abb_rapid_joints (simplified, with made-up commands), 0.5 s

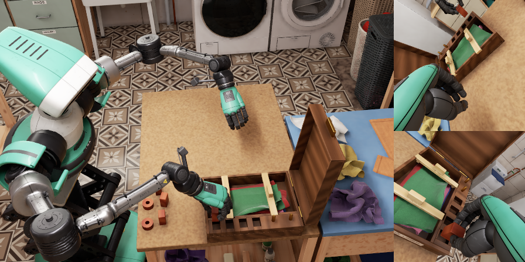R joints 125 49 -109 104 77 -58 48, 595 -149 131, 1 -1 -100, 98 22 1, 17, tips 14 31 124, 21 63 125, 4 63 125, -13 57 122, -28 59 109. L joints 103 58 -81 89 110 -61 -51, 608 213 141, 25 2 -97, -29 96 -6, 4, tips 15 -38 125, 21 -56 125, 4 -56 125, -12 -57 121, -27 -59 109. Torso joints 177. Base. Camera 716 -871 1171, -16 70 -70, 98 18 -4
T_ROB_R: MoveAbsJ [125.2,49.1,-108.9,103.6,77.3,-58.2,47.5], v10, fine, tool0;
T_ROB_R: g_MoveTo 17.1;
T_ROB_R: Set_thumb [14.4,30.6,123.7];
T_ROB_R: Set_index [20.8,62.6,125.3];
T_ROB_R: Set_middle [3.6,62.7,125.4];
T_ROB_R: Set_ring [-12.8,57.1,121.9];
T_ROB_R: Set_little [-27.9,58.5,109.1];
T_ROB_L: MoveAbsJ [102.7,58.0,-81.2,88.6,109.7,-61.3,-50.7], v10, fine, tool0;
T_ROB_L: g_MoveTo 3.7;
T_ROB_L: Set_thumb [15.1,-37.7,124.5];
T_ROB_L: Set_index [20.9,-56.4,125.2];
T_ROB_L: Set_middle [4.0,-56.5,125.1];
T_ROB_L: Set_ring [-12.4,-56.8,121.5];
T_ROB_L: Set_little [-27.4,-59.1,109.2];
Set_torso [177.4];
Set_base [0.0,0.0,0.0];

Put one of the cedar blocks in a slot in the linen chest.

T_ROB_R: MoveAbsJ [118.9,35.8,-106.1,80.3,82.9,-54.3,35.8], v200, fine, tool0;
T_ROB_R: g_MoveTo 2.2;
T_ROB_R: Set_thumb [15.2,45.5,118.9];
T_ROB_R: Set_index [20.2,53.5,122.4];
T_ROB_R: Set_middle [3.9,56.9,123.2];
T_ROB_R: Set_ring [-12.8,56.8,121.9];
T_ROB_R: Set_little [-27.8,59.3,109.2];
T_ROB_L: MoveAbsJ [102.8,58.1,-81.2,88.6,109.7,-61.4,-50.7], v10, fine, tool0;
T_ROB_L: g_MoveTo 3.9;
T_ROB_L: Set_thumb [15.2,-37.4,124.6];
T_ROB_L: Set_index [21.2,-56.7,125.0];
T_ROB_L: Set_middle [4.0,-56.7,125.2];
T_ROB_L: Set_ring [-12.5,-56.8,121.5];
T_ROB_L: Set_little [-27.3,-59.5,109.1];
Set_base [0.1,-0.1,0.0];
